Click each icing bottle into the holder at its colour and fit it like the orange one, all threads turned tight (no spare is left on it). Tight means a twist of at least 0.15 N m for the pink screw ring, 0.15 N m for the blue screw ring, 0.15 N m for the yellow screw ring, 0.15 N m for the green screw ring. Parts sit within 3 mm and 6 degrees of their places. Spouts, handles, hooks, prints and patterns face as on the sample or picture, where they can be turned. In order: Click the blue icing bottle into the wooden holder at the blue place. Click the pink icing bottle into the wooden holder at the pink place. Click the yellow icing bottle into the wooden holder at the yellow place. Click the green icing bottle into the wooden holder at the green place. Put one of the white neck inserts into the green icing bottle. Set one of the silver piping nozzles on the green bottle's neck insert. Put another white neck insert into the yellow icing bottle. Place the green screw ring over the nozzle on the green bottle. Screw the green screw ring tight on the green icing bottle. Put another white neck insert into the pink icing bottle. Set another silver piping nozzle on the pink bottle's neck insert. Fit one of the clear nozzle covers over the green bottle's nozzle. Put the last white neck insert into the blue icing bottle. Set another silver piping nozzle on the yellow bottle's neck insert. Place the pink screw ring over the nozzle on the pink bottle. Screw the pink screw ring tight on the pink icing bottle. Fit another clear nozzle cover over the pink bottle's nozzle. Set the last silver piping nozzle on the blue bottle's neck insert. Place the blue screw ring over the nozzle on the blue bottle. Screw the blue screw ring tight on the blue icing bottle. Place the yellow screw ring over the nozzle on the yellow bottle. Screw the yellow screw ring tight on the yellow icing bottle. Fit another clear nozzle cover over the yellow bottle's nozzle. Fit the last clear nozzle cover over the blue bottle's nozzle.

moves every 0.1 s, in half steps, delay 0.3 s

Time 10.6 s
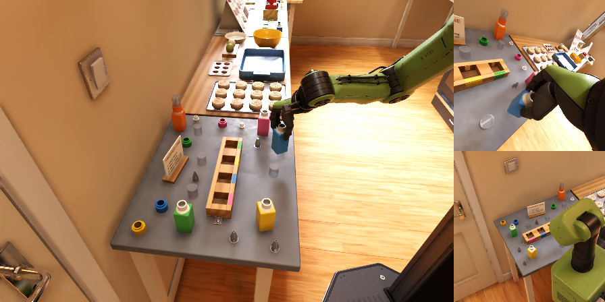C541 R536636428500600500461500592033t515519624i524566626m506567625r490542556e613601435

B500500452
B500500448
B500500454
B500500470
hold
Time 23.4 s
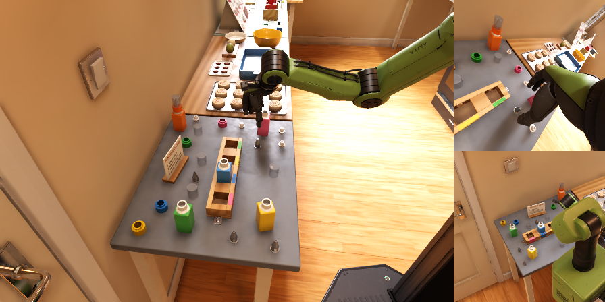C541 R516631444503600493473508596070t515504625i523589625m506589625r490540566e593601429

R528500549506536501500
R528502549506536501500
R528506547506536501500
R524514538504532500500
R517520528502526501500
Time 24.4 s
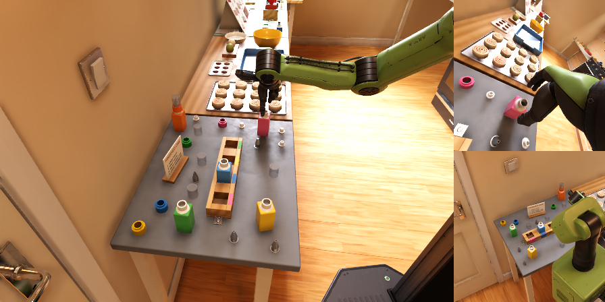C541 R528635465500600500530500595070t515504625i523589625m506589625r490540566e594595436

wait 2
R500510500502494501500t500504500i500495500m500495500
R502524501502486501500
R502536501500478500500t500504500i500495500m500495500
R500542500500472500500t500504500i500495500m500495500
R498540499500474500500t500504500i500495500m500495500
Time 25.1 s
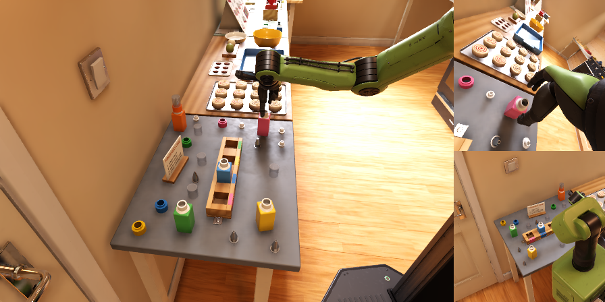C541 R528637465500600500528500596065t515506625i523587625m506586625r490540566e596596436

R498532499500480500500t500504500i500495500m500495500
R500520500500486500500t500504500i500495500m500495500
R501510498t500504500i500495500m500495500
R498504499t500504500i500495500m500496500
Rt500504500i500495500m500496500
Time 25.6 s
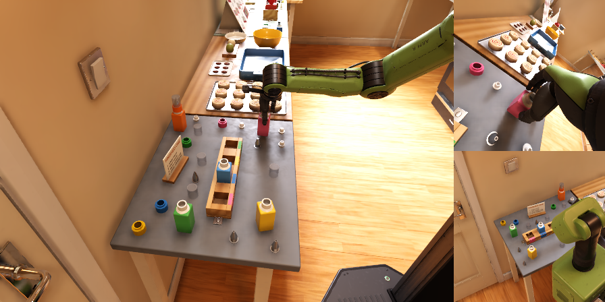C541 R528646465500600500508500600053t515512625i523580625m506579625r490540566e600598436

R500500500t500504500i500495500m500496500
Rt500505500i500495500m500496500
Rt500500499i500500499m500496501
Ri500501500m500496501
R500500500500498500500m500498500
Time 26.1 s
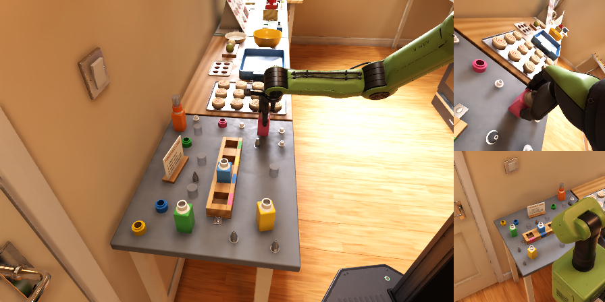C541 R528648465500600500505500600040t515517625i524572626m506572625r490540566e601599436

Rt501515498i499493499m500495498r500500499
Rt502529494i499486497m500490495r500500497
Rt503537489i498482495m499485493
Rm499484493r500500497
Rt504535489i498481495m499482493r500500497
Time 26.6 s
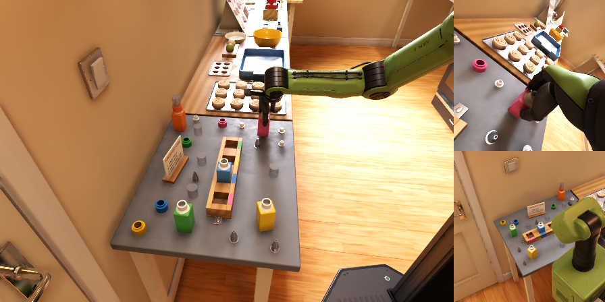C541 R528648465500600500505500600036t515519624i523571625m506568625r490540565e601599436

R501496498500502500500
R501488498500508500500t504535488r500500497
R497476496500512500500
R493458488498516499500r500501497
R486444473496514498500
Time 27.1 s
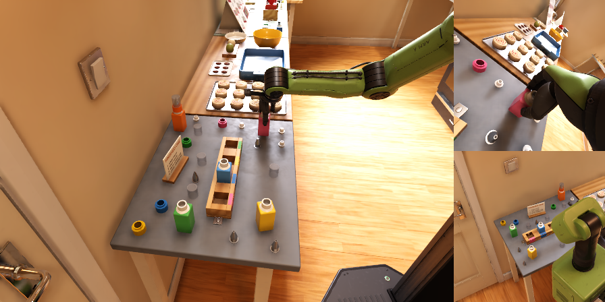C541 R528648465500600500506500600033t514520624i524569625m506567625r490540561e601599436

R477442451494496499500
R471448435492478498500r500501499
R470458434490468497500
R470468437492464498500
R471476441494464499500r500501499
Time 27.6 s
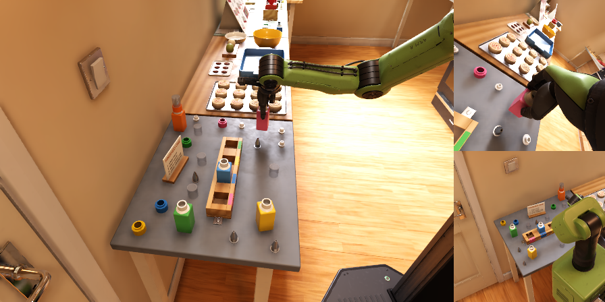C541 R525637459500600497513503599033t514520624i524570626m506568625r490541557e596598435

R473480445494464499500
R473480445496464500500
R475482446496464503500
R475484446496462503500
R475484446497462501500
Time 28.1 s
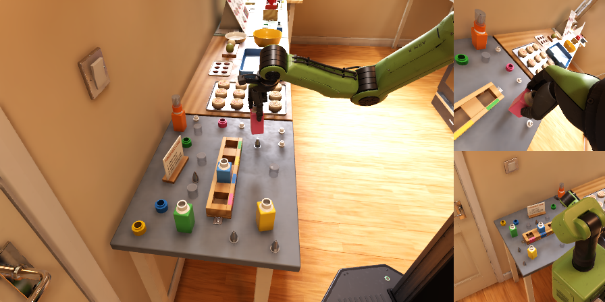C541 R517628442504599491478510597033t514520624i524570626m506568625r490543556e591600428

R474484448499464502500
R475484446498464504500
R476484444498464504500
R474484443499464502500
R473484440501462503500
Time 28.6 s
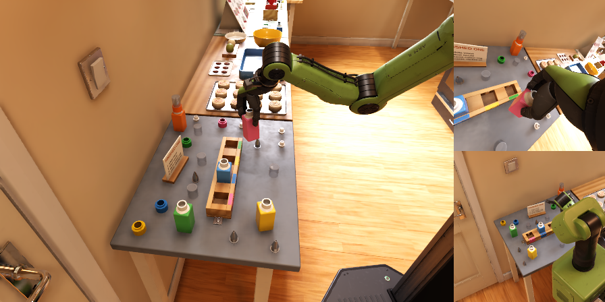C541 R510624428506599491446511583033t514520624i524570626m506568625r490543556e588603421

R473484440500464504500
R474484439500464504500
R473486436501464503500
R471488435500464504500
R471494435502464505500
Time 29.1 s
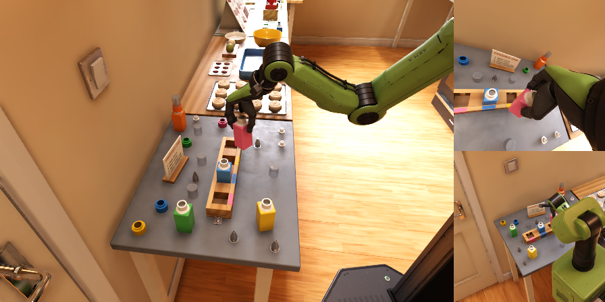C541 R503620412506600493421509560033t514520624i524570626m506568625r490543556e584605411

R470498432502464505500
R471502431502464505500
R471516431504464506500
R471532431504464506500
R475554441503470504500
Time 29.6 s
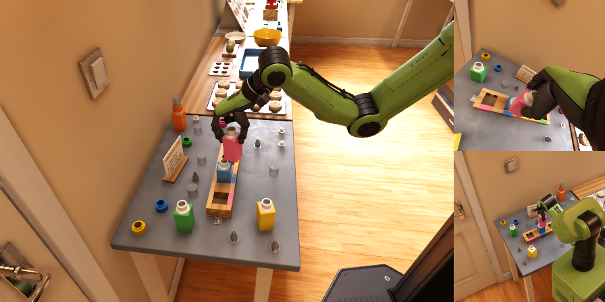C541 R495618395504600497405505530033t514520624i524570626m506568625r490543556e580605398

R481568456503480504500t505535488i498482494
R492566476501488503500
R498552490
R501530498499500502500
R501514498
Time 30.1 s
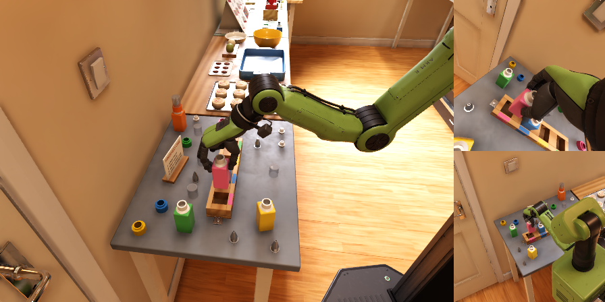C541 R489631381501600500400501504033t515520624i524569625m506568625r490543556e582607389

hold
hold
hold
hold
hold
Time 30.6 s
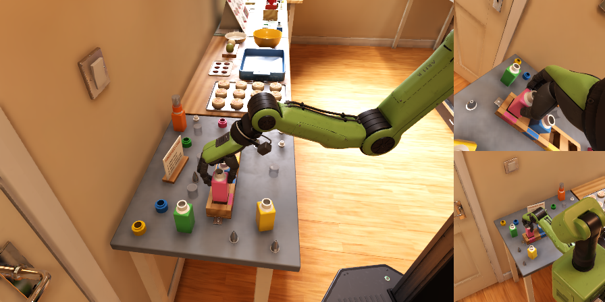C541 R489637380500600500400500503034t515520624i524570625m506568625r490543556e583608389

R500502500
R497506501
R497508501
R500508500
R500510500
R500510500
R500510500
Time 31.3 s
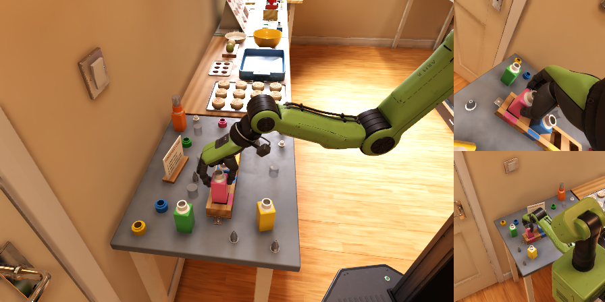C541 R488638380500600500400500503034t515520624i524570625m506568625r490543556e583608389

R501510498
R501510498
R500510500
R500510500
R500508500500498500500
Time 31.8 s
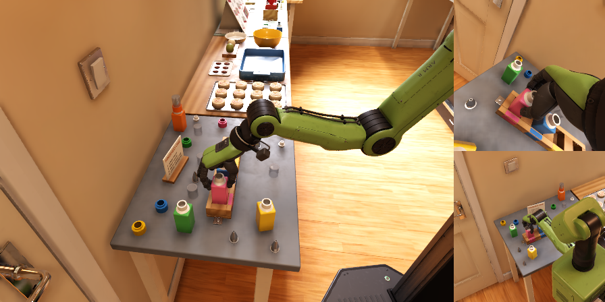C541 R488641380500600500400500503034t515520624i524570625m506568625r490543556e584608389

R500508500
R500508500
R501510498500500500500
R503510499
R500508500
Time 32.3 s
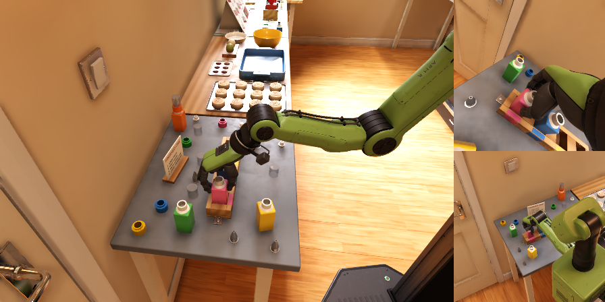C541 R488644380500600500400500502034t515520624i524570625m506568625r490543556e584609389

hold
R500502500
hold
hold
R500504500
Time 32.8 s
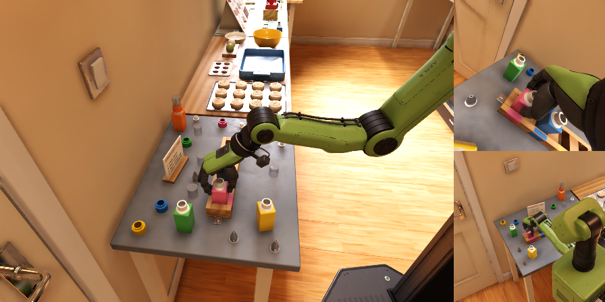C541 R488646380500600500400500502034t515520624i524570625m506568625r490543556e585609389

R500508500
R500512500
R500516500
R500520500
R502524501
R502528501
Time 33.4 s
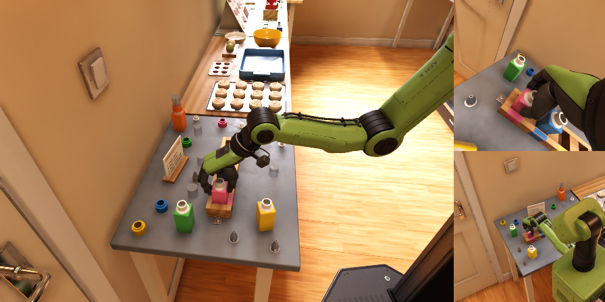C541 R488646380499600500400499502034t515519624i524570625m506567625r490543556e585609389

R502530501
R502534501
R502538501
R504540502
hold
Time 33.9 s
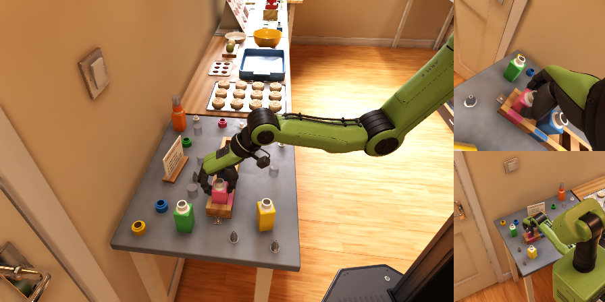C541 R488646380499600500400499502034t515519624i524569625m506567625r490543556e584609389

hold
R503522504t502520496i499491498m500492497
R503508504t501500500i500499500m500499500
R502506501t500498500i500501500m500501500
Rt500498500i500502500m500502500
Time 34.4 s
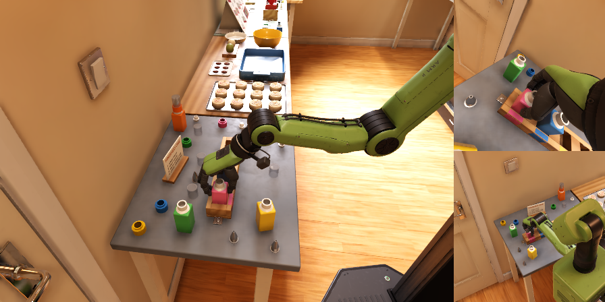C541 R488646380499600500400499502035t515519624i524569625m507567624r490543556e584609389

Rt500498500i500504500m500504500
R502500501t500494500i500508500m500510500r500499502
R500490500t500488500i500518500m500520500r500499505
R500474500i500515500r500499505
R500452500t500494500m500509500r500499506
